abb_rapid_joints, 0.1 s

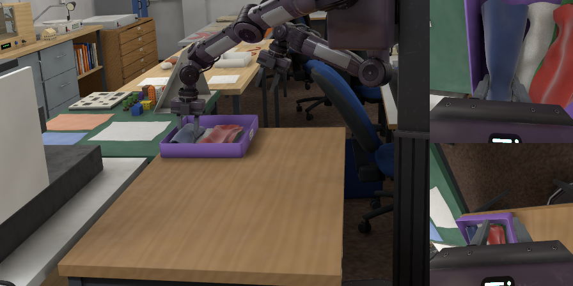R joints -3 -9 3 118 2 -94 73, 486 -195 146, 35 13 -93, -92 -15 -37, 47. L joints 73 -14 -143 13 -53 35 67, 645 85 33, 8 3 -100, -95 -31 -8, 43. Torso joints 832. Base. Camera -524 1799 618, 50 -81 -29, -86 -51 -7
T_ROB_R: MoveAbsJ [-3.3,-9.2,2.9,117.8,2.2,-93.7,72.8], vmax, fine, tool0;
T_ROB_R: g_MoveTo 46.7;
T_ROB_L: MoveAbsJ [73.2,-13.6,-142.7,13.4,-53.1,34.7,67.2], vmax, fine, tool0;
T_ROB_L: g_MoveTo 43.4;
Set_torso [831.8];
Set_base [0.0,0.0,0.0];

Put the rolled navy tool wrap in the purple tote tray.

T_ROB_L: MoveAbsJ [72.6,-13.8,-146.8,13.8,-49.8,37.0,71.0], vmax, fine, tool0;
T_ROB_L: g_MoveTo 39.6;
Set_base [-0.2,0.1,0.0];
